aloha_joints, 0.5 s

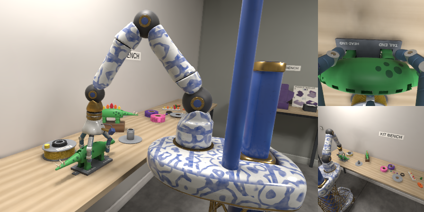R joints -3 31 5 120 -9 27 -32, 465 50 62, 5 -1 -100, 67 74 3, 99, tips 0 -61 146, 48 29 146, -49 27 147. Torso joints 589. Base. Camera 56 758 434, 19 -96 -20, -98 -20 6
[-0.054, 0.549, 0.094, 2.087, -0.149, 0.463, -0.563, 0.70, 0.000, -0.061, 0.146, 0.048, 0.029, 0.146, -0.049, 0.027, 0.147, 0.589, 0.000, 0.000, 0.000]

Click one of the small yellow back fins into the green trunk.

[-0.054, 0.549, 0.094, 2.087, -0.149, 0.463, -0.564, 0.62, 0.000, -0.054, 0.147, 0.044, 0.026, 0.146, -0.044, 0.026, 0.147, 0.589, 0.000, 0.000, 0.000]
